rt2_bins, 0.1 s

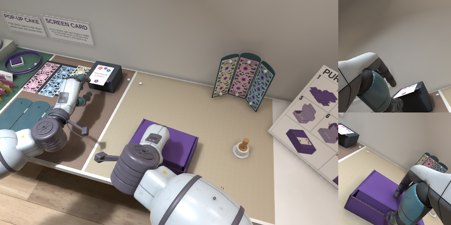R 593 -204 94, 20 -2 -98, 97 -12 20, 23, tips 21 29 153, 22 90 155, 9 55 85. L 784 133 101, 82 4 -57, -56 -20 -81, 19, tips 22 -31 153, 23 -85 154, 9 -54 93. Base. Camera 236 -320 745, 62 14 -77, 26 -97 3

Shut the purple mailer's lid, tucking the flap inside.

0 125 128 126 130 140 128 202 128 127 128 128 128 128 128 128 128 128 128 128 128 128 128 215 128 128 128 128 128 128 128 128 128 128 128 128
